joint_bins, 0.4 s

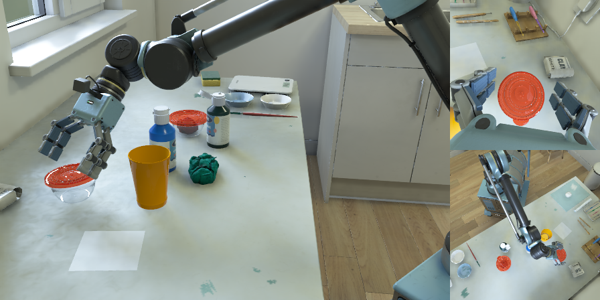R joints -38 37 117 42 72 108, 838 666 79, -17 69 -71, 97 24 0, 116. Camera 11 938 498, 70 -57 -43, -63 -78 2

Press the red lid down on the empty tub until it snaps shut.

130 126 125 131 129 126 145
